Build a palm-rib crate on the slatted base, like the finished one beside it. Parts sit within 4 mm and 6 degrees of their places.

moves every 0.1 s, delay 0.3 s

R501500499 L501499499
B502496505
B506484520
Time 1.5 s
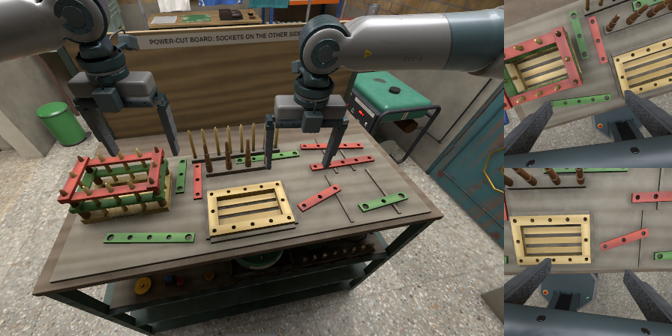C546 R525593343500600500600500502128e609523325 L437582343500600500600500502128e363527304

B512469538
B516460549
L504500502 B516459549
R501500500 B513467539
B508479524
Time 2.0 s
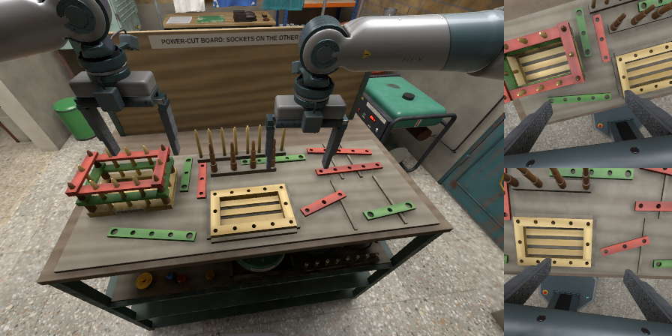C546 R526593344500600500600500502128e610523324 L438582344500600500600500502128e363527308

hold
hold
hold
hold
hold
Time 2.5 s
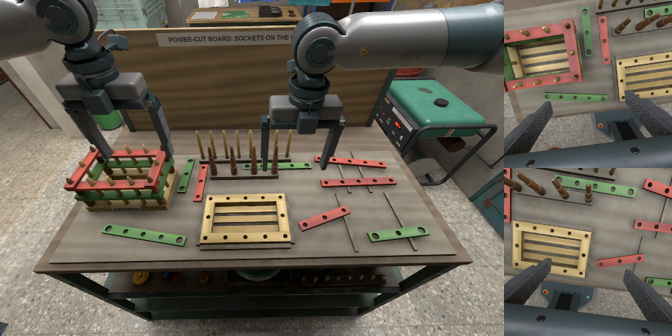C547 R522593340500600500600500502128e602521323 L433582340500600500600500502128e355527298

hold
hold
hold
hold
hold
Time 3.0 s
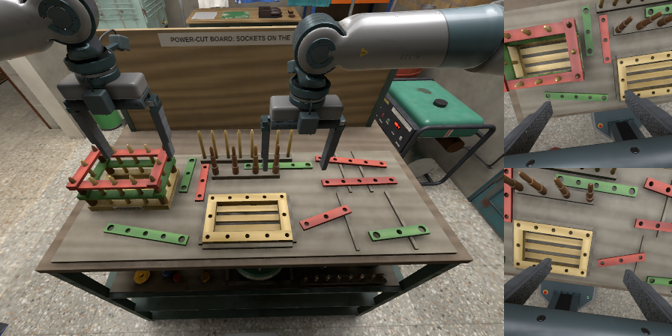C547 R522593340500600500600500502128e602521323 L434582340500600500600500502128e356527298

hold
hold
R497508520500500500460 L512511514500500500460
R494515543500500500460 L526522531500500500460
R493521561500500500460 L537531545500500500460
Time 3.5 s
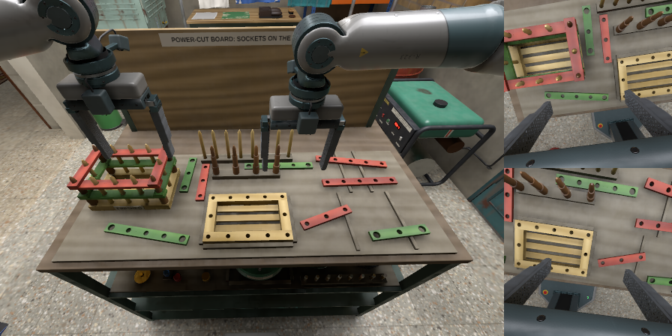C547 R522593341500600500600500502128e603521323 L434582340500600500600500502128e356527298

R493523567e481525515 L539533549500500500460
R492523566501500500460e477523515 L539532548501500500460
R491521562502500500460 L538531546501500500479
R493516549502500500460 L539531546
R495512534502500500482 L538530545e561517537
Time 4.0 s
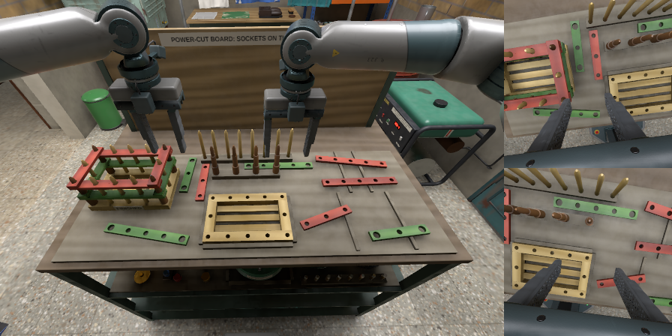C547 R520600361500600498600500502084e597527327 L446592355500600499600500502048e367530310

R497506519 L532526538e556516531
L524520529502500499500e547513524
L513511516
L505505507
hold
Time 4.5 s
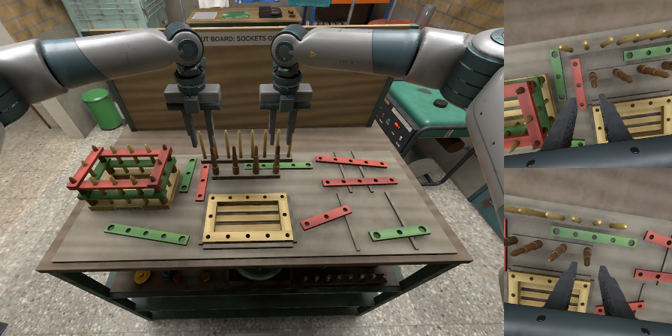C547 R518606379500600499600500502038e588532331 L462604374499600498600501502039e387537324

hold
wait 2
L499500498
R498500497 L499500497
R497500497 L498500496
R497500497
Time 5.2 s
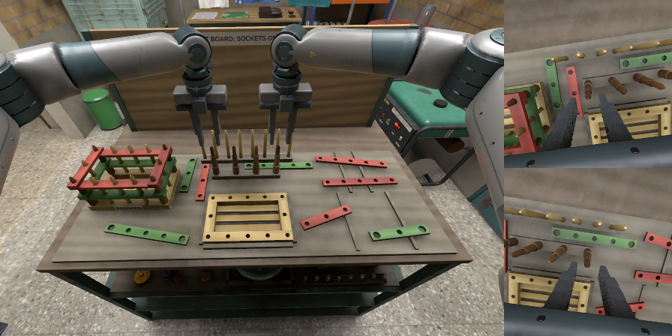C547 R518606379500600500600500502038e588532332 L465606378500600500600500502039e392538326

hold
hold
hold
R498513500 L499513501
R498526501500501499500 L500526503
R499536501 L500536502
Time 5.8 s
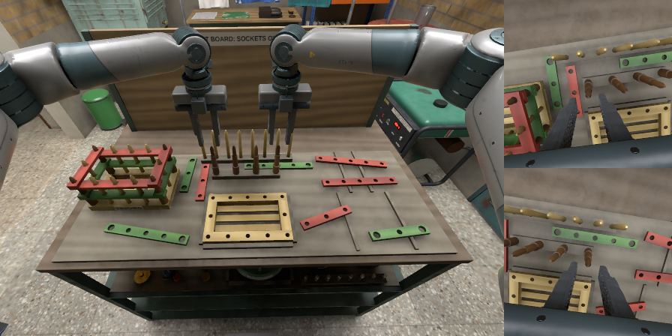C547 R517606379500600500600500502038e588532332 L465606377500600500600500502039e391538326

R499537500 L500538501
R499537498500500500500 L499537499
R499534498 L499534498e519520509
R499528498 L499528498
R499522499 L498522499
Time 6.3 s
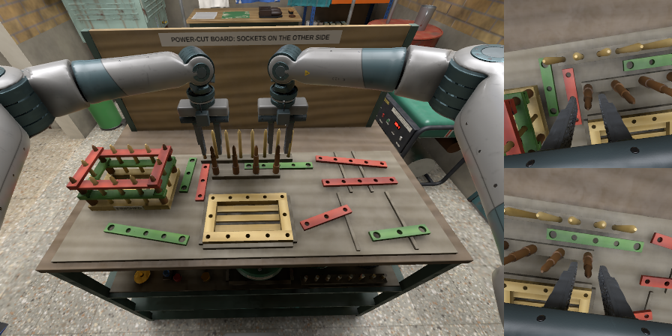C547 R517616379501600500600499501038e587538333 L465616378500600500600500502039e392544327

R498513498 L498514499
R498506498
hold
L499501498
hold
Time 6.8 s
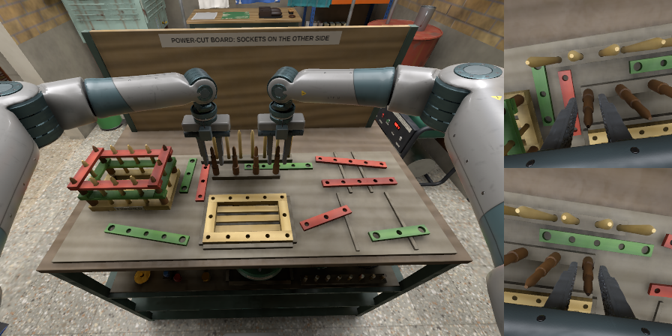C547 R517628379500600500600500502038e587545333 L465628378500600500600500502039e392550327

hold
hold
hold
L499501499
hold
hold
R499500499500500500462
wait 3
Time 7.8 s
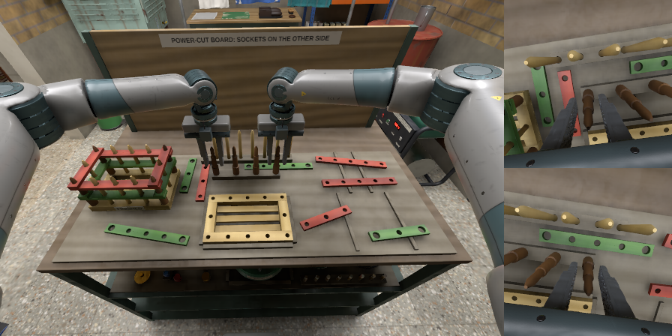C547 R517629379500600500600500502038e587545333 L465629378500600500600500502039e392551327

R499488497
R499466495
R499455482
R500461461
R502477442e525488489
R503489432e527493488 L499500499
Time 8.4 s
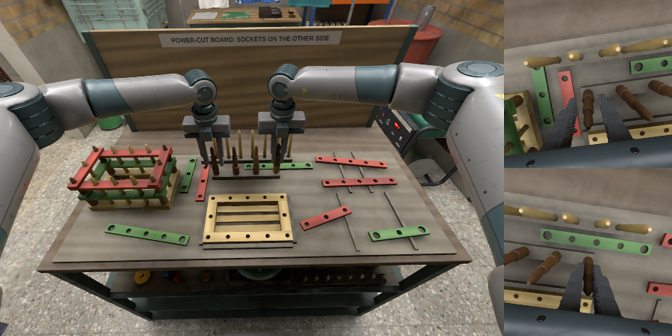C547 R518627379500600500600500502016e587543333 L465629378500600500600500502039e392551327

R503495429e527497488
R502498428e525501489
R502500428e523502490
R502502427e520503491
R502505429e517506493
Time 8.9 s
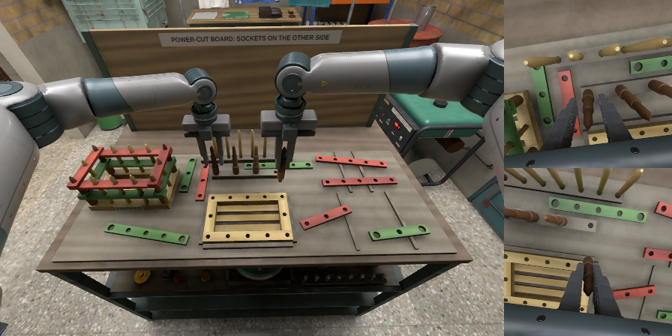C547 R519613360500600501600500502016e597534329 L465628379500600500600500502039e392550328

R502510432e514510495
R501516446e512513497
R500521467e511518498
R498519485e511519498
R498512495
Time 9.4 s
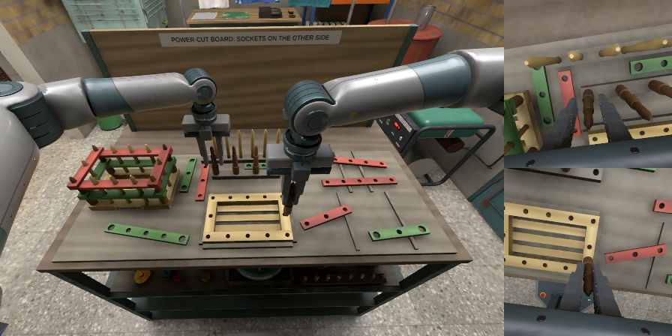C547 R521614327500600501600500502016e601532326 L465628379500600500600500502039e392550328

hold
hold
hold
hold
R498502499
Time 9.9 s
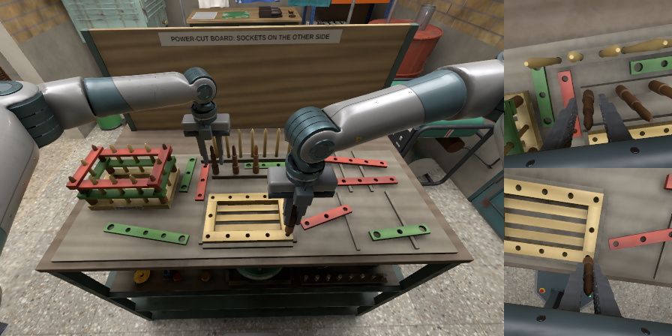C547 R521620319500600500600500502016e600536327 L465628379500600500600500502039e392550327

R497503500
R497506500
R498510499
R498512499
R498513498
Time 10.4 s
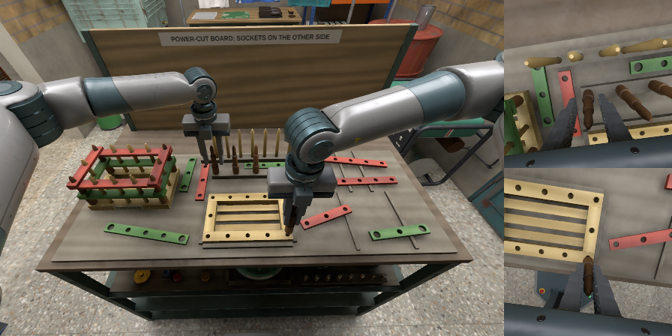C547 R521620319500600500600500502016e600536327 L465628379500600500600500502039e392550328

R498512499
R498512498
R498509498
hold
hold
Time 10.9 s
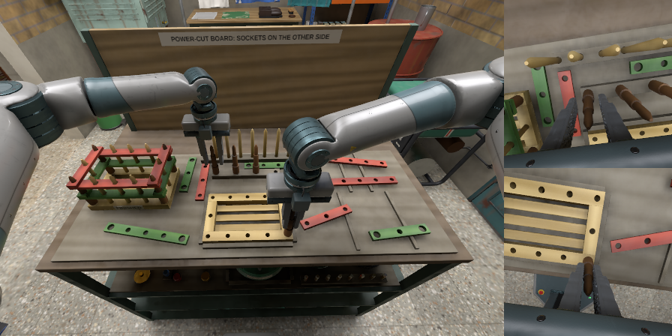C547 R521625319500600500600500502016e600540328 L465628379500600500600500502039e392550328

hold
R499501499
hold
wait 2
R499501498501500500522 L499500498500500500462
hold
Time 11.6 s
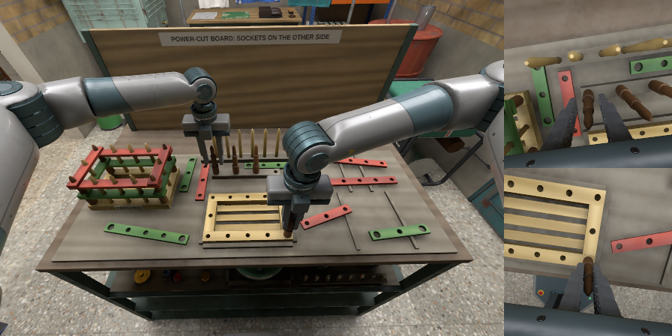C547 R521626319500600500600500502016e600541328 L465628379500600500600500502039e392550328

hold
R499500499500500499500
R497493502 L499492498
R494478509500500500500 L498471496
R489467521 L499456486
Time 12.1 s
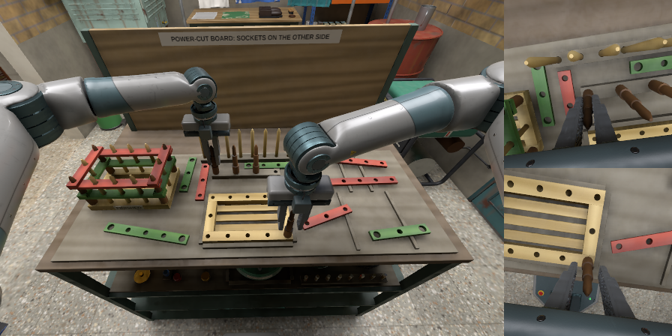C547 R521627319500600500600500502038e600541328 L465628379500600500600500502016e392550328

R484467535 L499460465
R480474547 L500474445e493486496
R478481555 L499488434e491491495
R478485558 L499495430
R478488559e483501507 L499499428
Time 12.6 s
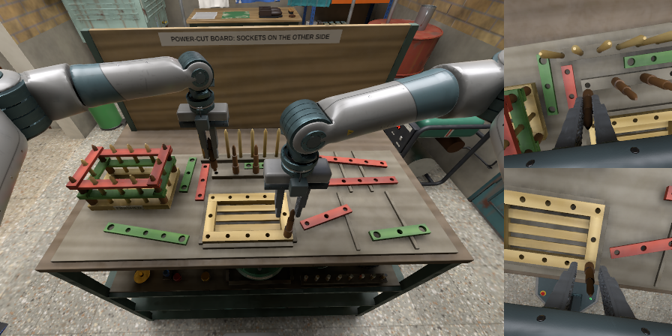C547 R519618326500600500600500502038e599535328 L465616374500600500600500502016e389544326

R478488558 L500501428
R478489559 L500502427
R478489558 L500505429
R478490559 L500509432e509504505
R479490553 L500515442
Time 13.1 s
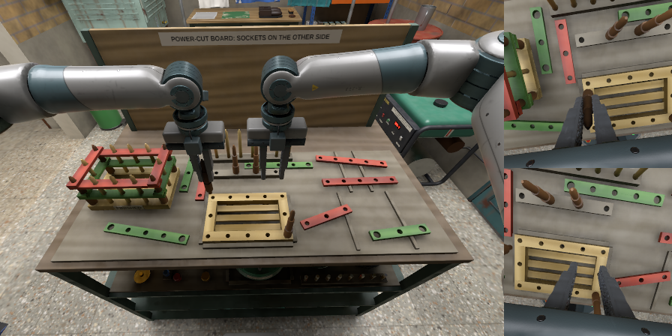C547 R510611351500600499600500502038e589532331 L466613345500600501600500502016e380540321

R484493541 L500520463
R489496526 L500521482
L500514494
R497500504
hold
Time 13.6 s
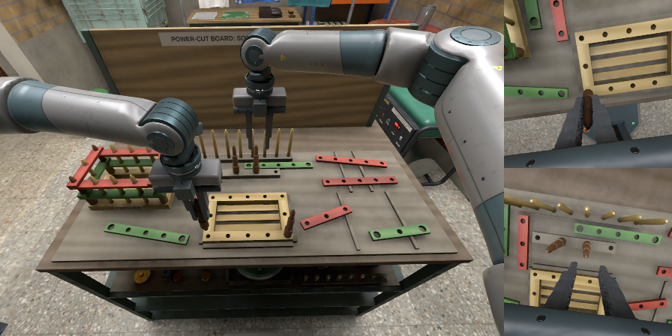C547 R502606374500600499600500502038e575533335 L466616321500600501600500502016e379542320

L499501498
hold
R498505499 L499502499
R498517499500499500500 L500502500
R498529498 L500504500
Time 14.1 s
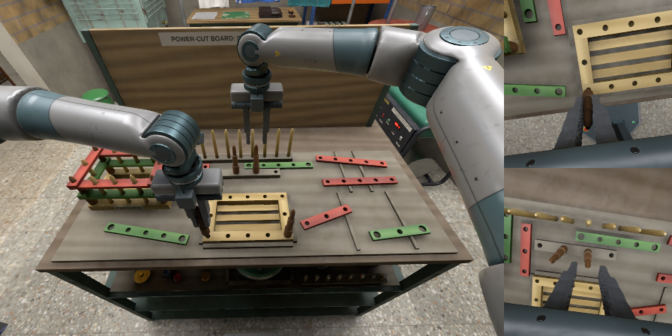C547 R500606379500600500600500502038e572533336 L466620318500600500600500502016e379545321

R499536498 L500507500
R499537498 L500511499
R499536498 L499512499
R499532498e500524502 L499513499
R499527498e500518501 L499513499
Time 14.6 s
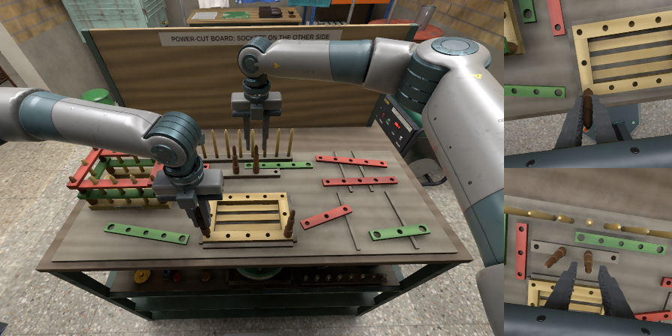C547 R500613379500600500600500503038e572537336 L466621319500600500600500502016e379545321

R499519499e499514501 L499512498
R498511499e499513501
hold
hold
hold
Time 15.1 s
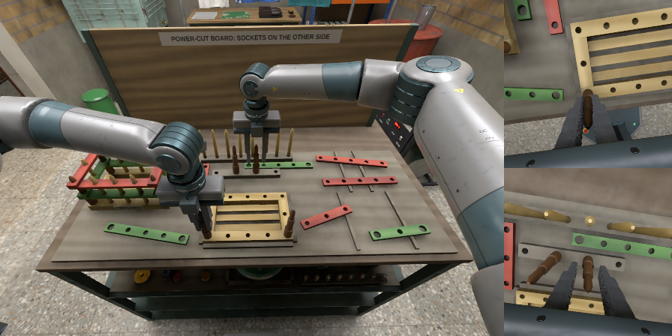C547 R500626379500600500600500503038e572544337 L466626319500600500600500502016e380549321

hold
R499500498500500500462 L499502499500500500522
hold
hold
hold
